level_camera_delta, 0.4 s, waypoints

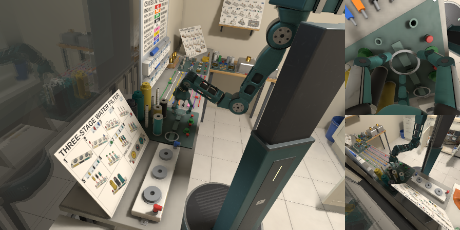R 100 650 999, 0 100 0, 37 0 -93, 68, tips 0 -37 152, 39 23 152, -39 22 152. Base. Camera 697, 5 56 82, 100 -9 0

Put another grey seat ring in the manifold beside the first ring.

R487425444500481500485t500504499i494496499m507496499 B500500500
